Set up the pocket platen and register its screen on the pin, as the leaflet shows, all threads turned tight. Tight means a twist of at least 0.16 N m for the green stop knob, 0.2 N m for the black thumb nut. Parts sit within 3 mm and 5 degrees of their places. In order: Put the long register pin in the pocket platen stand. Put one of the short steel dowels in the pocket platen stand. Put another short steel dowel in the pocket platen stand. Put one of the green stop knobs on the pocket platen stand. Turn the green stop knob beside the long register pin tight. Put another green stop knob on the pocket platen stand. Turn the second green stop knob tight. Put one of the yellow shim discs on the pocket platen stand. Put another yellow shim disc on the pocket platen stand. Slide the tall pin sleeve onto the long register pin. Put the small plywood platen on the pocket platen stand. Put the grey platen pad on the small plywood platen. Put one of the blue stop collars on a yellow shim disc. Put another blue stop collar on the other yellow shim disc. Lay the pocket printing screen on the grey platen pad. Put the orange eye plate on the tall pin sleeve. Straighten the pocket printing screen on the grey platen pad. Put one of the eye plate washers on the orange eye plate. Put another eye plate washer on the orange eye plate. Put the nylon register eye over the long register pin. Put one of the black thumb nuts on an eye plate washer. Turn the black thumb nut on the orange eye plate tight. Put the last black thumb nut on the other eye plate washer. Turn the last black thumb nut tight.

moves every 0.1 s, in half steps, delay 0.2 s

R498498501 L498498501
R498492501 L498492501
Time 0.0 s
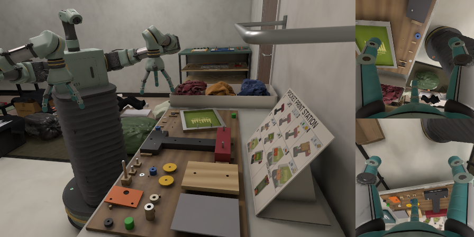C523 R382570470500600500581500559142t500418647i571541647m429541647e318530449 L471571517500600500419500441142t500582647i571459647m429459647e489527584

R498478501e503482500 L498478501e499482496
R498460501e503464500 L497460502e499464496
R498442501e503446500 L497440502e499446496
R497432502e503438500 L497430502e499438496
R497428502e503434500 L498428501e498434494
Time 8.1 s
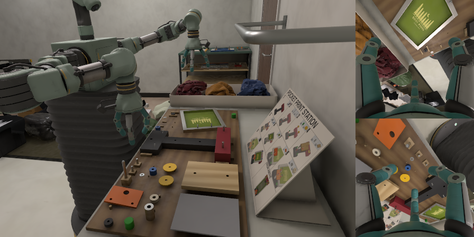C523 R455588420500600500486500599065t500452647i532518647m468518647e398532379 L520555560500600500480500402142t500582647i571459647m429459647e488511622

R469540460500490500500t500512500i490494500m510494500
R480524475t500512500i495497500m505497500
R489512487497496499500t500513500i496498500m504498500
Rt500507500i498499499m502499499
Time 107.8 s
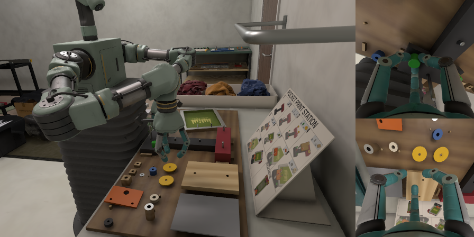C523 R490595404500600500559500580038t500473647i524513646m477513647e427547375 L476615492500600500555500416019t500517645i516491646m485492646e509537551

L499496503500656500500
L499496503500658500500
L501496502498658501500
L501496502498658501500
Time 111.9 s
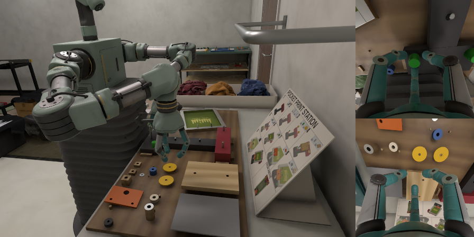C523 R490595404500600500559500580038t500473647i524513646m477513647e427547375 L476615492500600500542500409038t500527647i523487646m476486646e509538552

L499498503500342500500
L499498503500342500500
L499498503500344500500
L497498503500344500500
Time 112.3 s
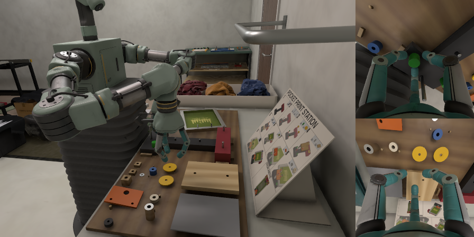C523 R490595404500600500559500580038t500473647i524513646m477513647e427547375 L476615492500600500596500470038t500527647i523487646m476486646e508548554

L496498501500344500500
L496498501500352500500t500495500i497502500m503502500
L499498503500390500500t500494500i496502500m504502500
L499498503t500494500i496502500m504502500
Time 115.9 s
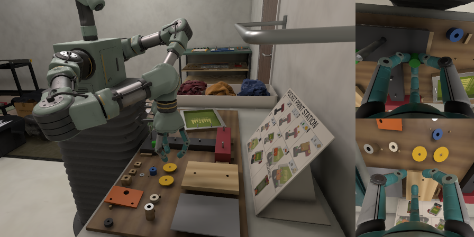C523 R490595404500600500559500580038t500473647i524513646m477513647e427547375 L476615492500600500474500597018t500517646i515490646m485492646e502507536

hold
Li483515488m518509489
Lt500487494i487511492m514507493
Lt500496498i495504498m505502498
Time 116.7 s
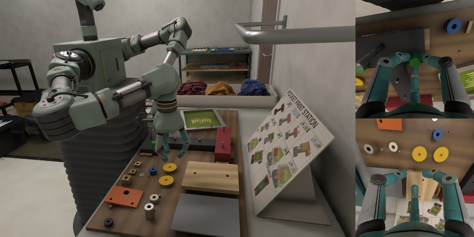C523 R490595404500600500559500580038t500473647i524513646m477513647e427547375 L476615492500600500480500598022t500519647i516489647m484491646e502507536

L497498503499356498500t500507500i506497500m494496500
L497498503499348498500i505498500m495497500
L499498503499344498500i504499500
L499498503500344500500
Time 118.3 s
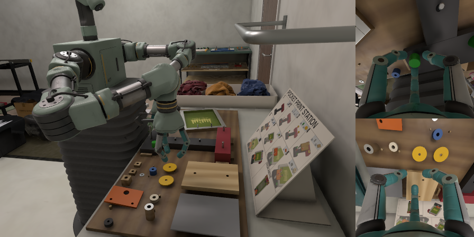C523 R490595404500600500559500580038t500473647i524513646m477513647e427547375 L476615492500600500520500402038t500528647i523486647m477487646e509535550

L498498501500344500500
L498498501500344500500
L499498503500344500500
L497498503500344500500
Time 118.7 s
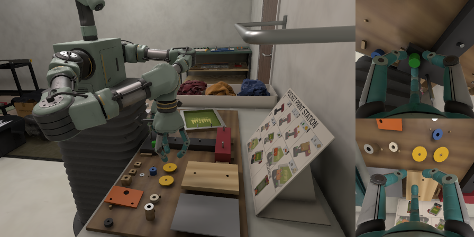C523 R490595404500600500559500580038t500473647i524513646m477513647e427547375 L476615492500600500586500449038t500528647i523486647m477487646e508545553

L497498503500342500500
L497498503500342500500
L498498501500350500500t500495500i496502500m503502500
L499498503500392500500t500494500i496503500m504502500
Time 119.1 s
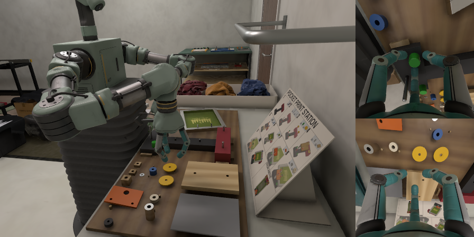C523 R490595404500600500559500580038t500473647i524513646m477513647e427547375 L476615492500600500596500530038t500528647i523486647m477487646e507554555

Lt500494500i496503500m504502500
L499498503t500494500i495503500m504502500
L498498501500502500500t500494500i495503500m504502500
L498498501500546500500t500494500i495503500m504502500
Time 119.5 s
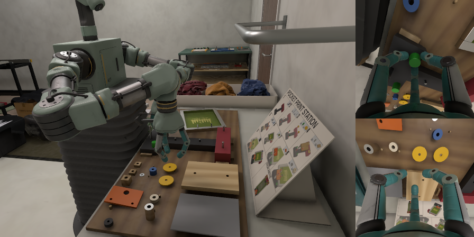C523 R490595404500600500559500580038t500473647i524513646m477513647e427547375 L476615492500600500565500576028t500521647i519489647m481489646e505560556

L498498501499594498500t500500499i500500499m504502500
L498498501499630498500t500500499i500500499m504503500
L498498501500648500500t500491497i491506496m507504497
L499498503500654500500t500485494i484510492m512507493
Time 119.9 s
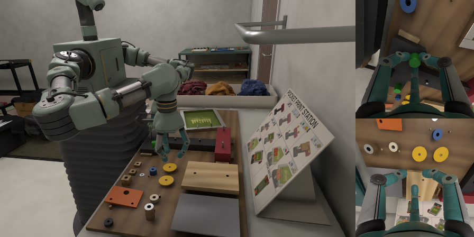C523 R490595404500600500559500580038t500473647i524513646m477513647e427547375 L476615492500600500582500557023t500519647i517490647m484491647e507555555

L499498503500654500500t500481491i478514487m519509488
L497498503500656500500m520508488
L497498503500656500500i480515487
L497496503500656500500
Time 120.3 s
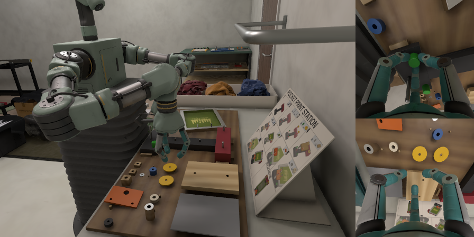C523 R490595404500600500559500580038t500473647i524513646m477513647e427547375 L476615492500600500598500479018t500516647i515489646m485493646e508545553

L499496503500656500500m520507488
L499498504500656500500
L499498504500656500500
L499498504500656500500i481516488m521506489
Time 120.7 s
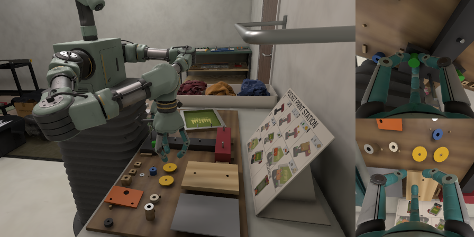C523 R490595404500600500559500580038t500473647i524513646m477513647e427547375 L476615492500600500550500414018t500516647i515490646m485493646e509536550

L501496504500656500500
L501496502500656500500
L501496502500658500500
L503496501500658500500
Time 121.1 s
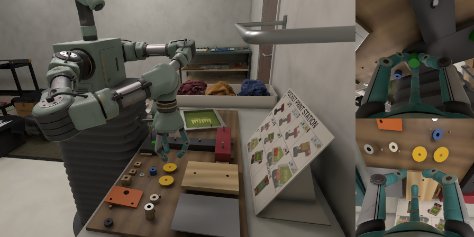C523 R489595404500600500559500580038t500473647i524513646m477513647e427547375 L476615492500600500470500405018t500516647i515490647m485493646e508527547

L503498501500658500500
L503498501500656500500i481517487m521506488
L502498499500656500500
L502496499500656500500
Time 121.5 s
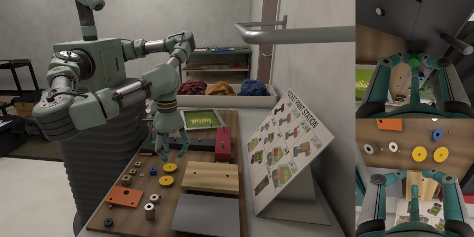C523 R490595404500600500559500580038t500473647i524513646m477513647e427547375 L476615492500600500409500459018t500516647i515490647m485493646e507519543

L502496499500656500500
L500496500498656501500
L499498498498658501500
L499498498498658501500m521505489
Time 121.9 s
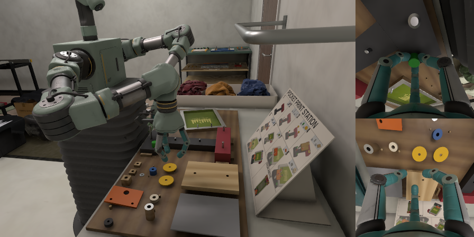C523 R490595404500600500559500580038t500473647i524513646m477513647e427547375 L476615493500600500408500539018t500516647i516491647m485492646e504512540

L499496498500650500500
L497496499500610500500
L497496499499566498500
hold
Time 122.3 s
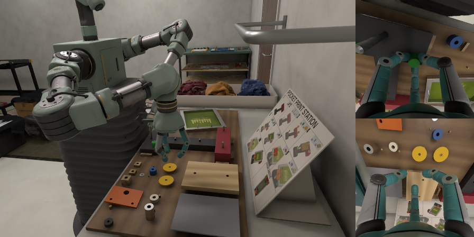C523 R490595404500600500559500580038t500473647i524513646m477513647e427547375 L476615492500600500465500594018t500516647i516491647m486492646e502507536

hold
hold
hold
L496496499500498500500t500487494i485512491m515505492
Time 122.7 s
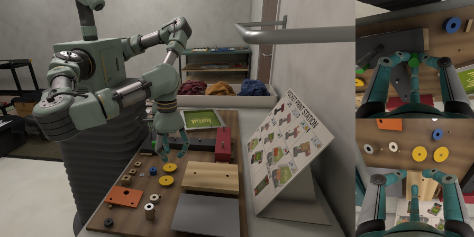C523 R490595404500600500559500580038t500473647i524513646m477513647e427547375 L477615492500600500485500599018t500516647i516491647m486492646e501506535

L496496499500490500500t500496499i495504498m506501498
L496496499500452500500t500501500i501500500m499500500
L496498499498408501500t500502500i502499500m498499500
L496498499498372501500t500503499i502498499m498498499
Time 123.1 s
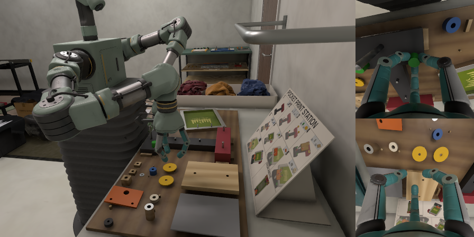C523 R490595404500600500559500580038t500473647i524513646m477513647e427547375 L477615492500600501479499598021t500518647i517490647m485491646e501507535

L498498501500352500500t500503499i503498500m497498500
L499498503500346500500t500508499i505497500m492496500
L499498503500344500500t500507500m492496500
L499498503499344498500t500504500i503498500m496498500
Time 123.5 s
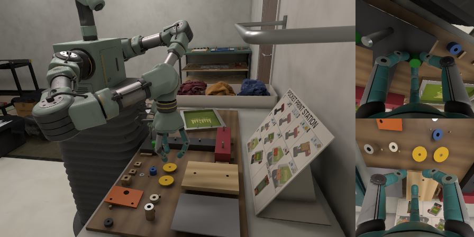C523 R490595404500600500559500580038t500473647i524513646m477513647e427547375 L476615492500600500420500561030t500523646i521488647m480489646e504512539

L499498503499344498500
L498498501500344500500
L499498503500342500500
L499498503500342500500
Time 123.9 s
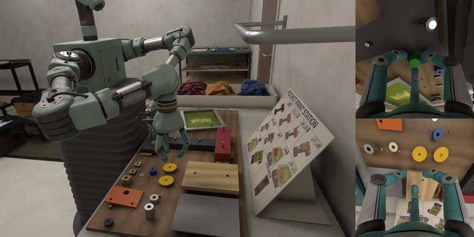C523 R490595404500600500559500580038t500473647i524513646m477513647e427547375 L476615492500600500402500482038t500527647i523487647m476487646e506518543

L499498503500342500500
L499498503500344500500
L497498503500344500500
L499498503500344500500
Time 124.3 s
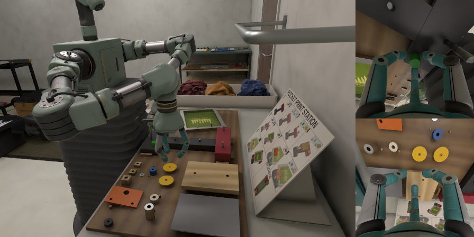C523 R490595404500600500559500580038t500473647i524513646m477513647e427547375 L476615492500600500448500415038t500527647i524486647m476487646e508526547

L498498501499344498500
L498498501500344500500
L499498503502342499500
L499498503500342500500
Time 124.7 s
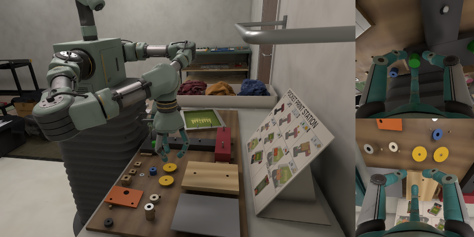C523 R490595404500600500559500580038t500473647i524513646m477513647e427547375 L476615492500600500527500404038t500527647i524486647m476487646e509535550

L499498503500344500500
L497498503500344500500
L497498503500344500500
L497498503500344500500
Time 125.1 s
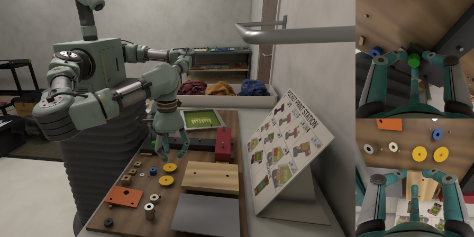C523 R490595404500600500559500580038t500473647i524513646m477513647e427547375 L476615492500600500590500456038t500527647i524486647m476487646e509544553

L498498501502344499500
L498498501502344499500
L499498503500350500500t500496500i496502500m503501500
L499498503500390500500t500495500i495503500m504502500
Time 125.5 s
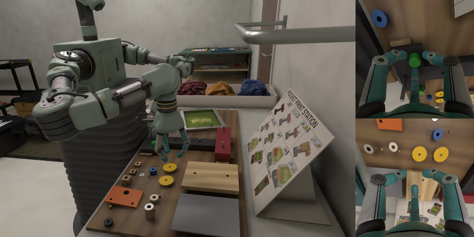C523 R490595404500600500559500580038t500473647i524513646m477513647e427547375 L476615492500600500593500537038t500527647i524486647m476487646e507554555

Lt500495500
Lt500495500i495503500m504502500
L499498503500502500500t500495500i495503500m504502500
L498498501500548500500t500495500i495503500
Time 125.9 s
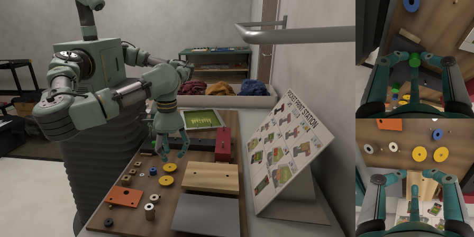C523 R490595404500600500559500580038t500473647i524513646m477513647e427547375 L476615492500600500566500575027t500521647i518489647m480489646e505559556

L498498501499594498500t500498500i499501499m504502500
L498498501499630498500t500501500m504502500
L499498503500646500500i500501499m504502500
L499498503500652500500t500495498i495504498m503502498
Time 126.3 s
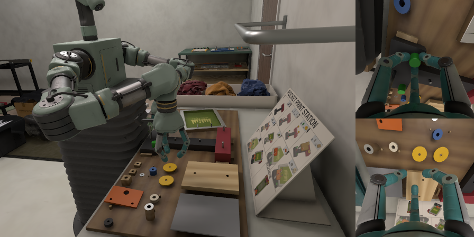C523 R490595404500600500559500580038t500473647i524513646m477513647e427547375 L476615492500600500589500546022t500519647i517489647m484491647e507555555

L499498503500656500500t500488495i487509493m509506494
L499498503500656500500t500483492i480513488m517509489
L499496503500656500500t500483492i479514487m520509488
L499496503500656500500m520508489
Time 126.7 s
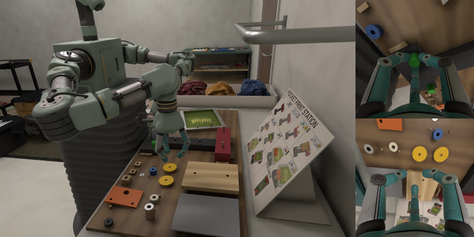C523 R490595404500600500559500580038t500473647i524513646m477513647e427547375 L476615492500600500594500467019t500517646i515489646m484493646e508545553

L499496503500656500500i481515488m520507489
L499496503500656500500t500485493
L499496503500656500500
L499496503500658500500
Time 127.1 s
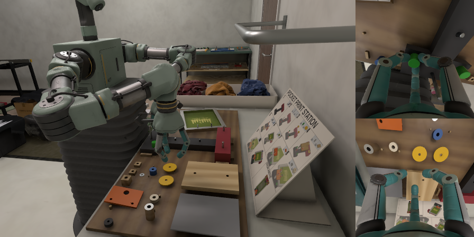C523 R490595404500600500559500580038t500473647i524513646m477513647e427547375 L476615492500600500539500408018t500516646i514489646m484493646e509536550

L499496504500658500500i481516488m521506489
L501496502500658500500
L501496502500656500500
L501496502500656500500
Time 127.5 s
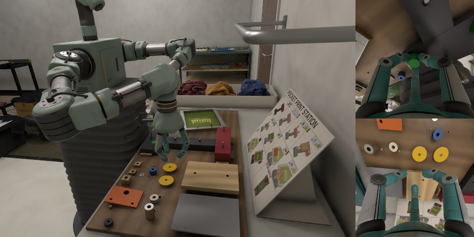C523 R490595404500600500559500580038t500473647i524513646m477513647e427547375 L476615492500600500458500409018t500517646i515489646m485493646e508527547

L501496502500656500500
L501496502500656500500m522505488
L501496502500656500500
L500496500500656500500
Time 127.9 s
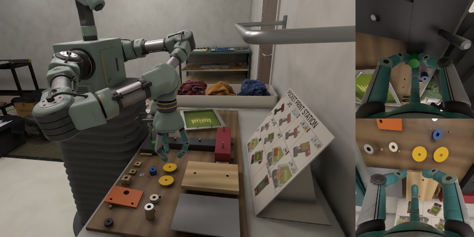C523 R490595404500600500559500580038t500473647i524513646m477513647e427547375 L476615492500600500405500470018t500517646i515490646m485493646e506519543

L500496500500656500500
L500496500500658500500
L500496500500658500500
L499496498500658500500t500485492i481516487m522504489
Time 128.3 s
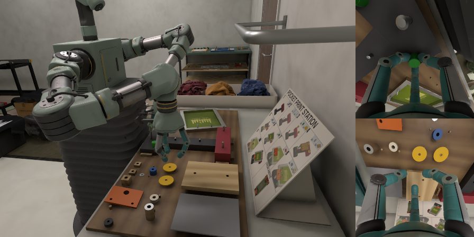C523 R490595404500600500559500580038t500473647i524513646m477513647e427547375 L476615492500600500414500550018t500517646i515490647m485492646e504512539

L499496498500650500500
L499496498500612500500
Li483519488m524501489
hold
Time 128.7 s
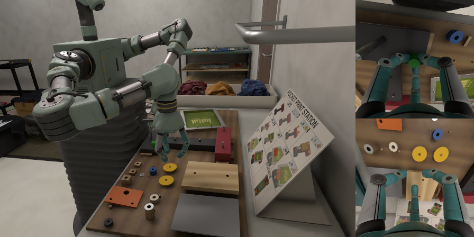C523 R490595404500600500559500580038t500473647i524513646m477513647e427547375 L476615492500600500474500597018t500516646i513487646m483495645e501507535

L498496501i486522488m525498489
hold
Li486523487m525496488
Lt500489495i486515491m519500492
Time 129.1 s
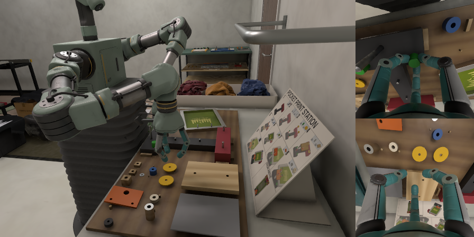C523 R490595404500600500559500580038t500473647i524513646m477513647e427547375 L476615492500600501486499599018t500516646i513487646m484496646e501506535

Lt500496499i496506498m506500498
L497496499498494501500t500501500i501500500m499500500
L498496501500462500500t500502500i502499500m499498500
L498498501500424500500t500503499i503499500m498497500
L498498501500394500500t500503499i504498500m497497500
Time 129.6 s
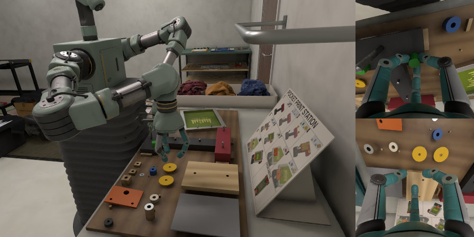C523 R490595404500600500559500580038t500473647i524513646m477513647e427547375 L476615492500600500485500599022t500519647i513486647m481496646e501507535

L497498503499378498500t500508500i508498500m494494500
L497498503499374498500i507500500m496494500
L497498503500378500500t500496501i498506500m505498501
L499498503500410500500t500495500i497505500m505499501
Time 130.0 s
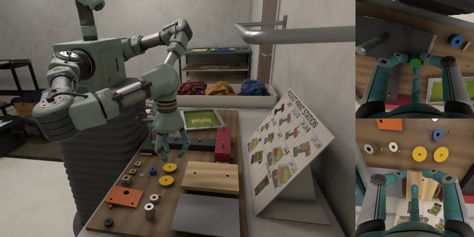C523 R490595404500600500559500580038t500473647i524513646m477513647e427547375 L476615492500600500436500577033t500525646i519485647m478491646e503510538

L499498503t500494500i496504500
Lt500494500i496503500m505502500
L499498503500500500500i496503500m505503500
L499498503500524500500t500499500i495503500m505503500
